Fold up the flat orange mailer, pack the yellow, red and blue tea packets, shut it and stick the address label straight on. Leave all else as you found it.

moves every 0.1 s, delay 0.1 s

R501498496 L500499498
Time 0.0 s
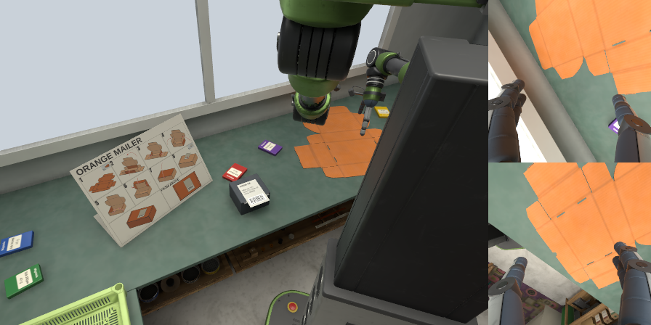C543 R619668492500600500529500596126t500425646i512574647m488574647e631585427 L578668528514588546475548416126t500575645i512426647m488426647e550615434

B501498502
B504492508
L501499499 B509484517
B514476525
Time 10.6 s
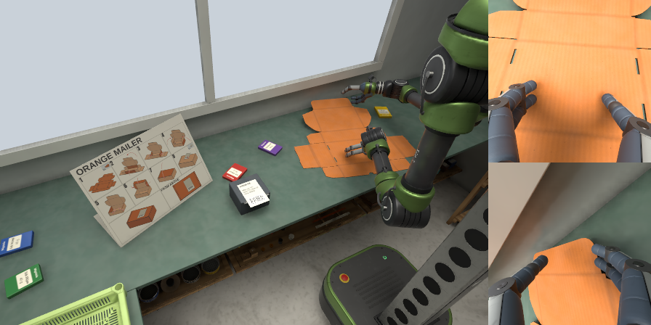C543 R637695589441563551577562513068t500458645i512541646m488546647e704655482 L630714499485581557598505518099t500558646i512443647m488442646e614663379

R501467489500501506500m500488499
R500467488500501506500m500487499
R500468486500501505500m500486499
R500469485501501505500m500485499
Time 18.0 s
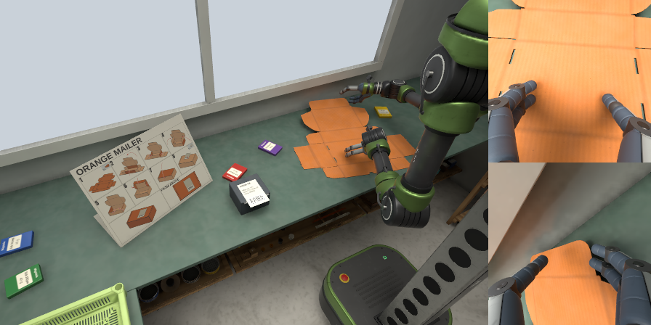C543 R636699592442564551578560515063t500458645i512541646m488537647e703653485 L630715499484581557598505520100t500559645i512443647m488441646e613663379

Rm500492499
Lm500519502
Rm500493499
R502501500500499500500m500494499 Lt500498501m500520502
R506502500499498499500
R508505500498495498500m500495499
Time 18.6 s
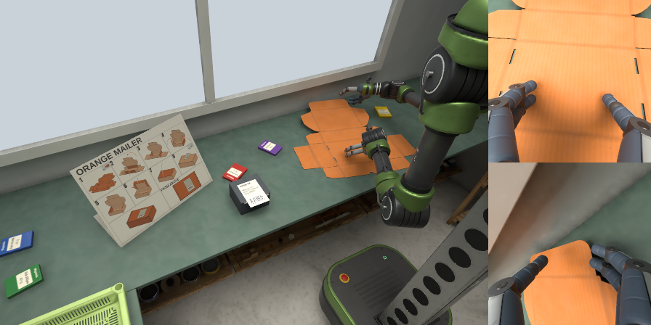C543 R636700592442564550579560515063t500458645i512541646m488537647e703653486 L630715499484581557598505520100t500559645i512443647m488441646e613663379

R505508499497490495500m500498500 Lm500520502
R501511498497486493500m500506501 Lt500497501
R498512497496484492500m500508501
R497513496496483491500 Lt500496501m500520502
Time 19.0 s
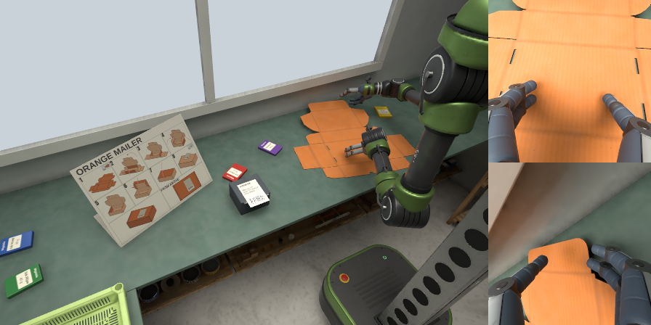C543 R637702591440568543580557521062t500458645i512541646m488534646e703650490 L630715499484581557598506520100t500560646i512443647m488442646e613663379

R496512495496483491500m500504500
R493509495497486493500
R487504495498491496500
R484497495499496500500 Lm500521502
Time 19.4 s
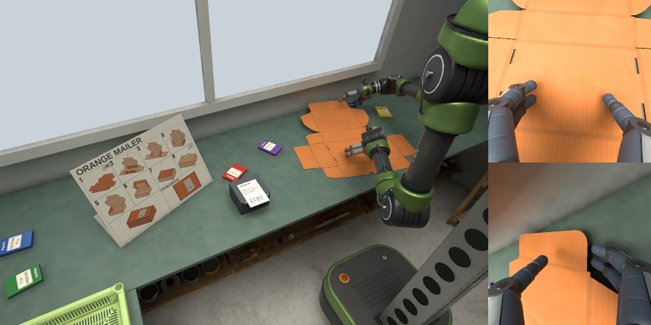C543 R636706589440575530580550534065t500458645i512541646m488540647e701643500 L630715499484581557598505520100t500560646i512443647m488442646e613663379

R484491495500499504500
R488482494501500510500 Lt500495500
R493472494502501516500i500494501
R498465493501501521500i500492501m500495500 Lm500521502
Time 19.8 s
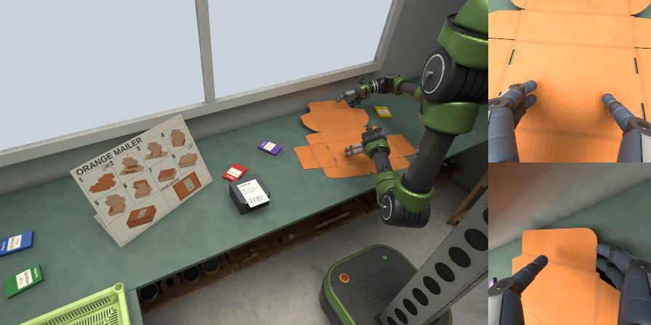C543 R632704588438573528577552536071t500458645i512547646m488545647e700642501 L630715499484581557598505520099t500558646i512443647m488442646e613663379

R502460492498501523500i500490501m500493500 Lt500497501
R504458492495501524500i500489501
R506458494492500523500i500490500
R508460494490499522500m500500499 Lm500521502
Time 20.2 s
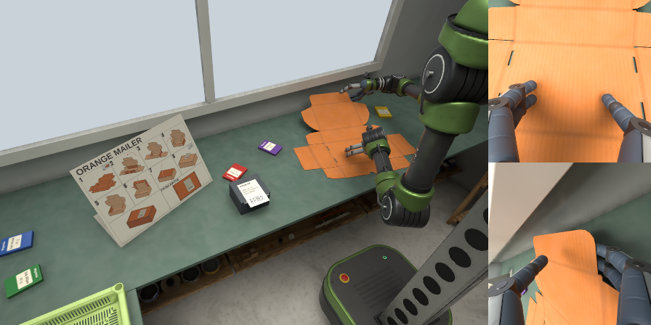C543 R631691586423557528564569534065t500458645i512541647m488541647e703647496 L630715499484581557598506520098t500558645i512443647m488442646e613663379

R509460495487498521500m500501500
R509458490485497518500i500499500
R509453484483495515500i500504500 Lt500497502
R509449474483494511500i500505500 Lm500520503
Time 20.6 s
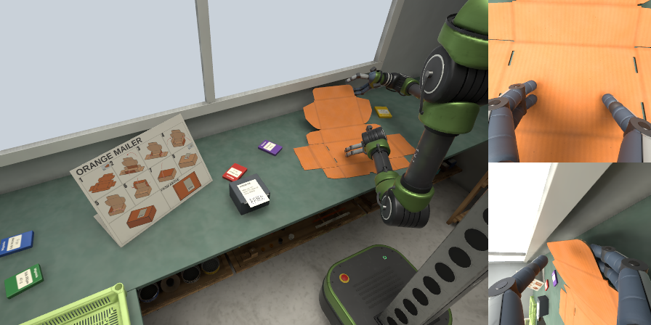C543 R634678583411541520545586524063t500458645i512536647m488542647e705648495 L630715499484581557598506520099t500559645i512443647m488443646e613663379

R509448465485493507500
R510450457488493503500
R510455450492494500500m500497500
R510461445496496498500i500501500 Lt500498500i500501500m500508501
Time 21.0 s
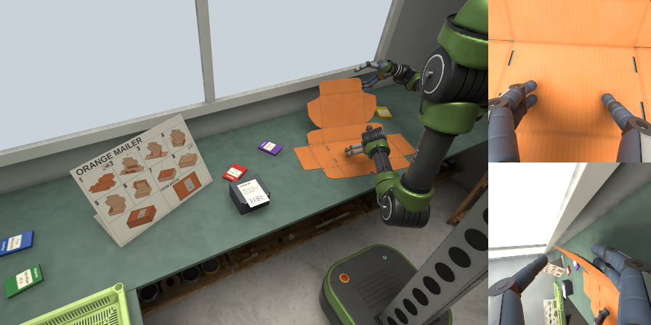C543 R637661573407535507536593511066t500458645i512540647m488543647e708653486 L630714499484581557598506520098t500558646i512443647m488443647e613663379

R509467441498496496500m500496500 Lt500494500i500505500m500507500
R509472438500497495500 Lt500490501i500508501m500509501
R509477436502496493500 Li500506500m500508501
R508484434503497492500 Lt500495501i500501501m500507502
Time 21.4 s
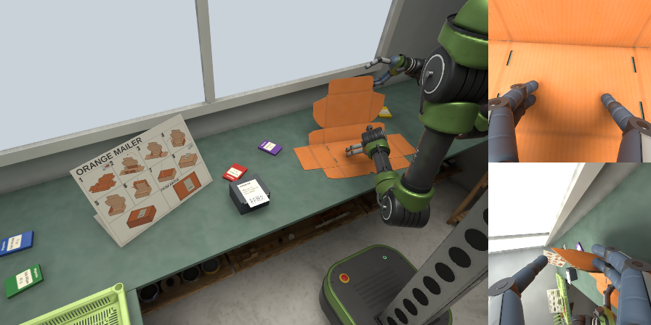C543 R640649554408539502539591509066t500458645i512541647m488541647e710660471 L631715499485581557598505519096t500557646i512447647m488441646e613663379

R508490433503497491500 Lt500497501i500498500m500506502
R506495442503498493500m500498499 Lt500498501i500496500
R504498461502499495500 Lt500499500m500505501
R500500491500499499500 Lt500500501i500497499m500504501
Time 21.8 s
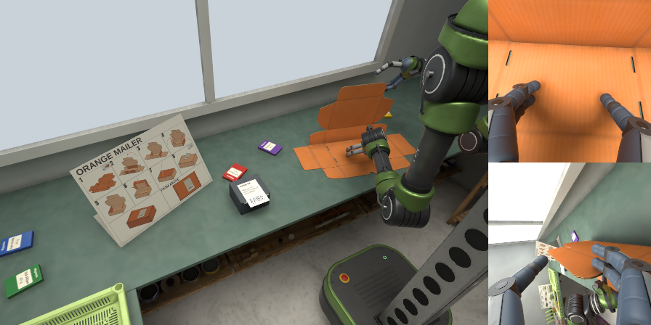C543 R644645533412548501547587514065t500458645i512541647m488540647e713664455 L631715499485581557598505519095t500556646i512448648m488440646e614663379

R496502525498500504500 Lt500501500
R493504551497500507500 Li500498499
R491509564496502509500m500500501 Lm500503501
R491514567496503508500m500501501
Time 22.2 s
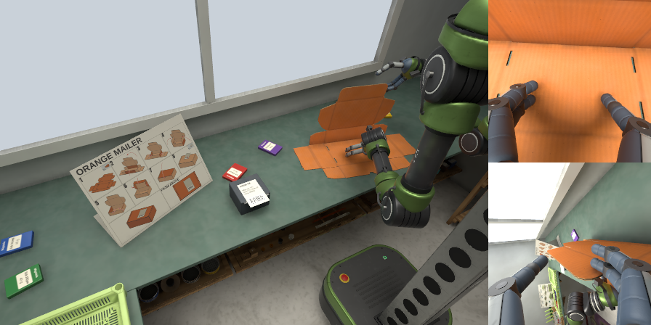C543 R643645536411546501546588514064t500458645i512541647m488539646e712663458 L630715499485581557598505519097t500557646i512445647m488441645e614663379

R491520567497503508500m500502501 Li500499500
R490525565499504506500
R490531563500504505500
R490537558503505504500m500501500
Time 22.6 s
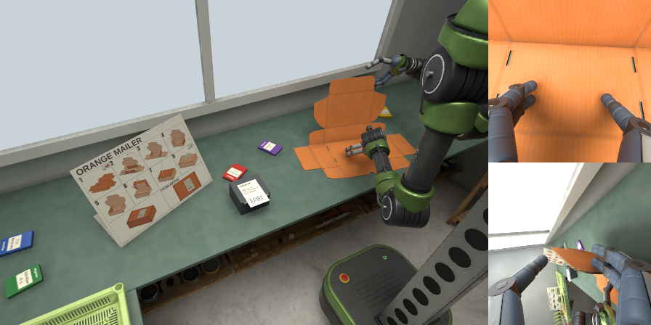C543 R640651557407537501537592509065t500458645i512541647m488540647e710659474 L630715500485581557598505519098t500557645i512444646m488441645e613663379

R490543554506506502500
R491539542508506500500 Lm500502502
R494526525m500501500 Lt500501500
hold
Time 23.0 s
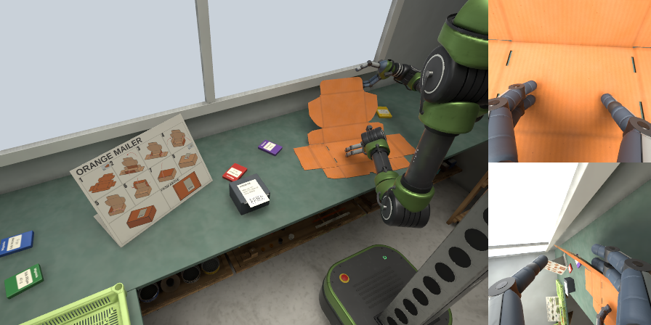C543 R637663576406534507534593512065t500458645i512541647m488541647e708651489 L630715500485581557598505519098t500557645i512443646m488441645e613663379

R499504503
hold
hold
R497502502493496497500 L498507496
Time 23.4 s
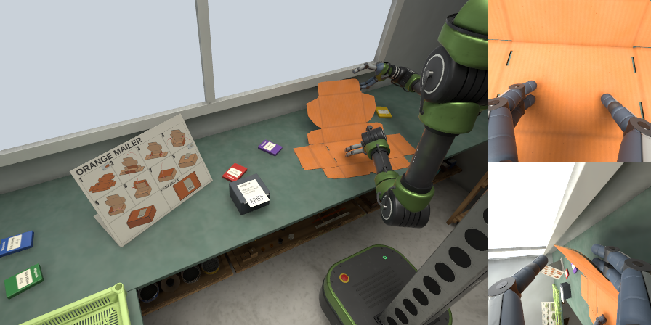C543 R636666578407534510535593514066t500458645i512541647m488541647e707650491 L630715500485581557598505519098t500557645i512443646m488441645e613663379

R495504504487492495500 L495498495496501501500t500498500i500504500m500506501
R494505506482490493500 L478489494494493498500t500493501i500507501m500509502
R493505506480489493500 L459481494491484496500t500488501i500510501m500512501
R493504505480488493500 L446476495490477494500t500499500i500499500m500501500
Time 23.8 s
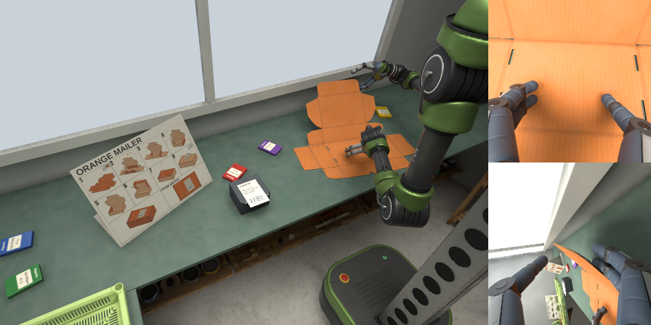C543 R635668580408539500539592506066t500458645i512541647m488542647e706646497 L629714498484583553598505520093t500556645i512446647m488445647e614663379

R494504503481489493500 L442478494489473493500t500504500
R496502502486492494500 L450484495490475493500
Rm500499500 L468491497m500497500
hold
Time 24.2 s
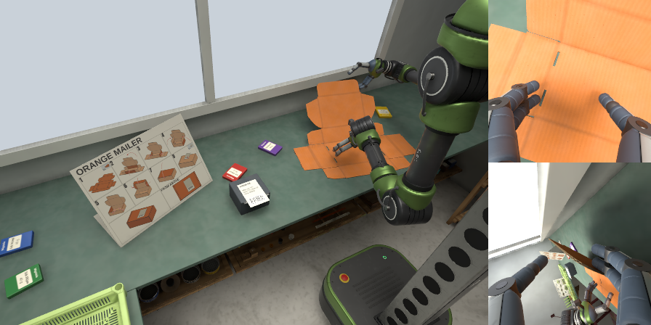C543 R633669581412543480545589492066t500458645i512541647m488542647e703635509 L611707497479590539589501545090t500554646i512447647m488447647e616664381

hold
hold
hold
R501498498 L487497498498493498500
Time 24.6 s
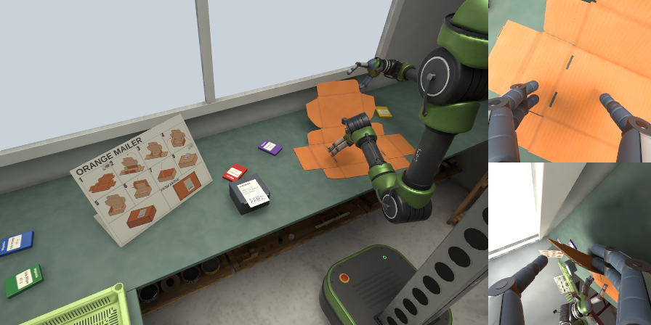C543 R633670581413544478547588490066t500458645i512541647m488541647e703633510 L607706496478591535586501551092t500555646i512446647m488446647e617664382

R502497498501500500500 L473496497496486496500
L459495497493479493500
Rm500499499 L452496497492474492500
L449498497492472491500
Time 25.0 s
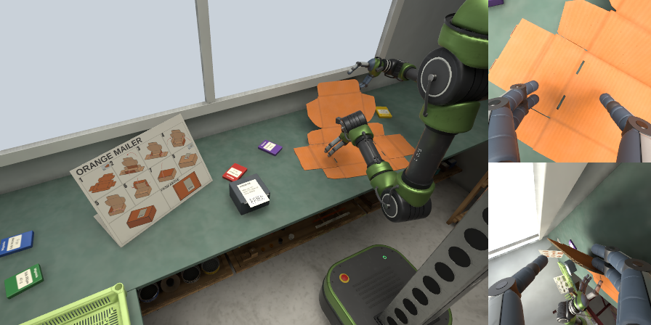C543 R633669581413544478547588491066t500458645i512541647m488541647e703634510 L601705495478593528579500561092t500555646i512446647m488446647e617664385

L449501497492471491500
L449505497492470491500
L452510498492470491500
L457518499493470490500
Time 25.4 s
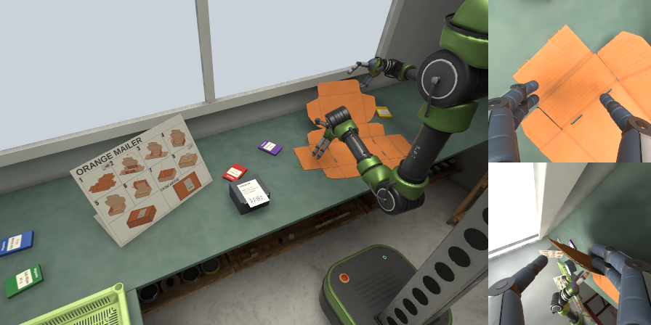C543 R633669581413544478547588491065t500458645i512541647m488541646e703634510 L584706494482598513555499583092t500555646i512446647m488446647e615665393

L465525500494472491500
L477525500496479494500
R501497496m500500501 L488522499
R503485484501498502500 L496518499
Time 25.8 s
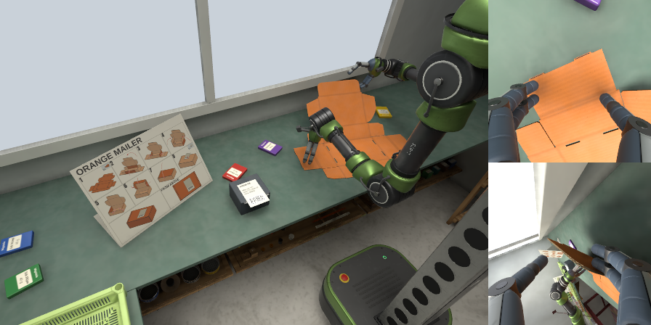C543 R633669581413544478547588491065t500458645i512541647m488541646e703634510 L572713494490600501527502596092t500555646i512446647m488446647e612664400

R506472470501496505500 L499516499
R506465457501495505500 L500515497
R504467450500494504500 L500515497499500500500t500501500
R501474445499492501500 Lm500501501
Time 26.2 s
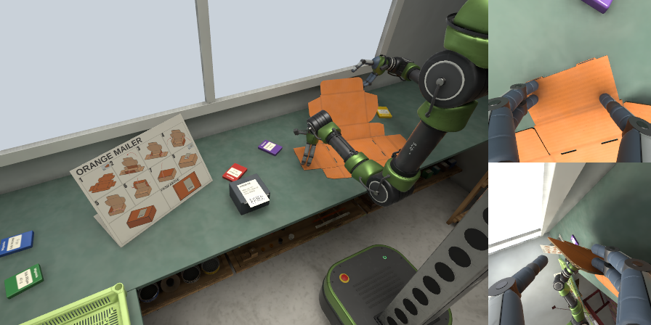C543 R635662574412542476544589493065t500458645i512541647m488541647e705642502 L571715495491600501523501597092t500555646i512446647m488445646e611664401

R499481441498491498500
R498489438497490494500 Lm500502501
R497497438496490491500 Lt500502500m500502502
R496507439496490489500m500500499 Lm500503502
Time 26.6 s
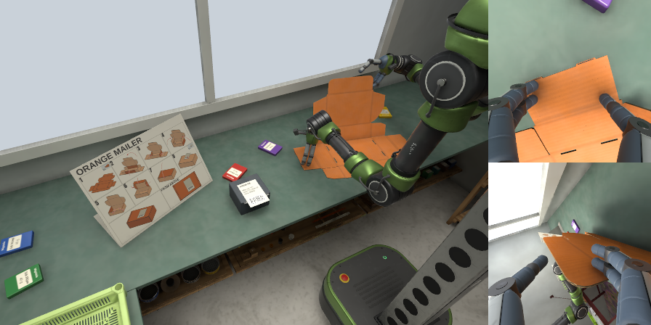C543 R636655555415543468546589496065t500458645i512541647m488541647e706652488 L571715495492600501523501597092t500554645i512446647m488444645e611664401

R495518442497491487500
R494529447498493486500 Lm500503502
R492538453500495486500 Lt500502501
R489545460502498486500m500502500 Lt500503501
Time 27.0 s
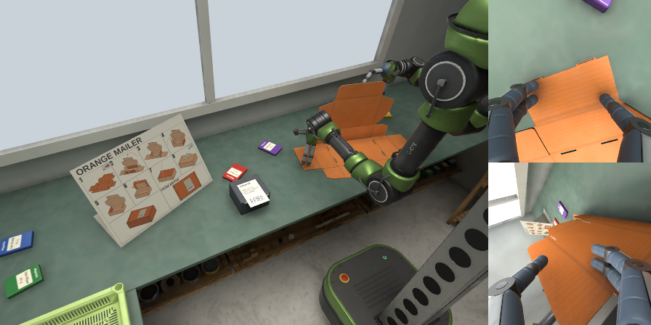C543 R635660535426553459558581499065t500458645i512541647m488540646e706658476 L571715495492600501523501597092t500555645i512446647m488445646e611664401

R485550467504500487500 Lm500504503
R480552473506502489500
R476554479509503490500m500503501
R471554484511503491500
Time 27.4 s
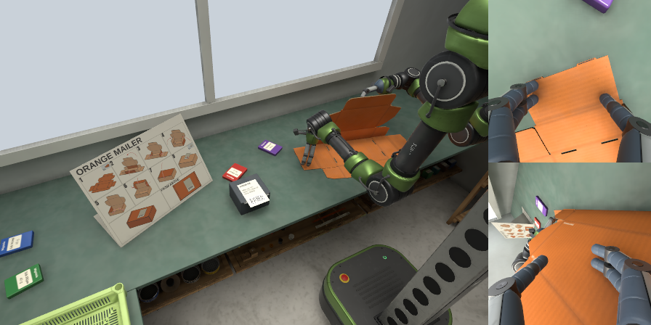C543 R631675524435564460570572502065t500458645i512541647m488540646e707661465 L571715495492600501523501597092t500555646i512446647m488445646e611664401

R468553487514503491500
R467548491515502490500
R469542492515502489500
R477532492514501490500 Lt500503500
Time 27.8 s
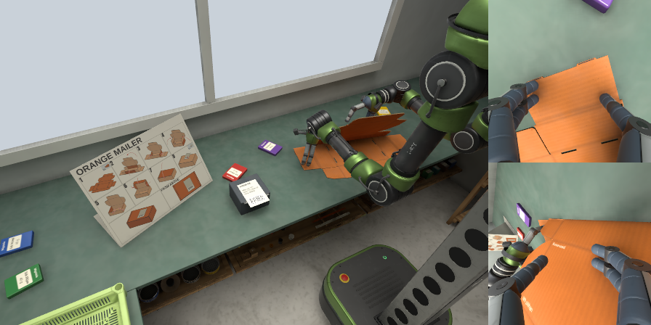C543 R622693519441576472577563509065t500458645i512541647m488541647e706662459 L571715495491600500523502597092t500555646i512446647m488445647e611664401

R486523491512501490500 Lm500504501
R493517489510501491500m500503501
R496515488509501491500m500504501
R496517486508501491500 Lt500503500
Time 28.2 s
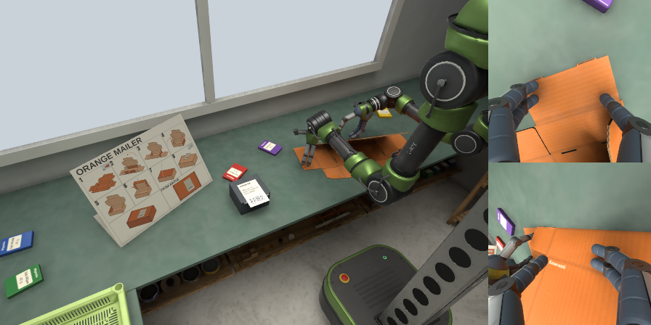C543 R617701517450585484584552517064t500458645i512541647m488539646e705663456 L571715495491600501523501597092t500555646i512446647m488445647e611664401

R496518485507501492500m500508502
R496517486504501494500m500509503
Rm500511503 Lm500505502
R498511493m500513503 Lm500506502
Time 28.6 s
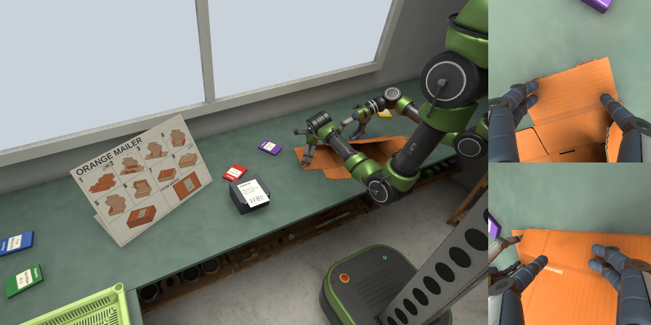C543 R616704514459591493589541522062t500458645i512541647m488535645e706663453 L571715495491600501524501597094t500556645i512446647m488444646e611664401

Rm500514503 Lm500507502
Rm500515503
Rm500516503
Rm500517503 Lt500501501m500508502
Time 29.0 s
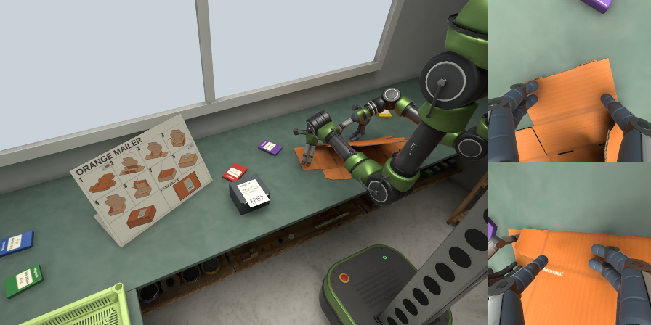C543 R616704514461592494589539522063t500458645i512541647m488536645e706663453 L571715495491600501524501597095t500557645i512446647m488444646e611664401

Rm500518503
Rm500519503 Lt500500501m500508502
Rm500520502 Lm500509502
Rm500521502
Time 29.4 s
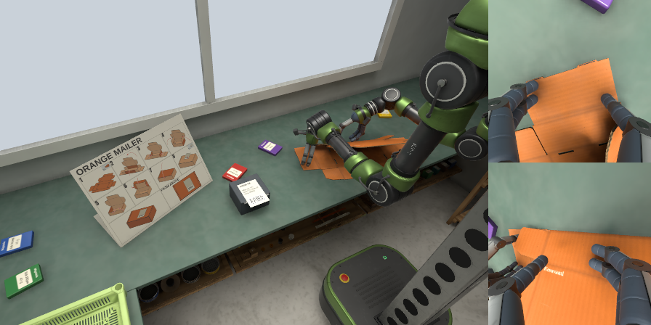C543 R616704513461592494589539522063t500458645i512541647m488537646e706663453 L571715495491600501524501597095t500557646i512446647m488444646e611664401

Lt500499500
Rm500522501
Rm500523501 Lm500510503
Lt500498501
